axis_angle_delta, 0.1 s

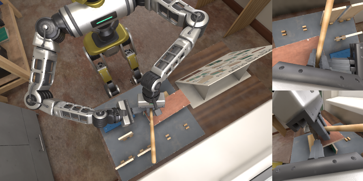R 486 -20 137, 16 90 -40, 99 -17 1, 0. L 522 1 146, 33 -15 -93, -45 -89 -1, 12. Base. Camera 621 -86 806, -33 11 -94, 47 88 -6

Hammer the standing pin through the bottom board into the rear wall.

right position: -0.1 -0.1 -1.1; rotation: -0.80 0.60 0.08 1.5
left position: 0.4 0.0 0.0; rotation: -0.21 0.95 -0.22 0.1; gripper: 0.0
base: 0.0 0.0 0.0
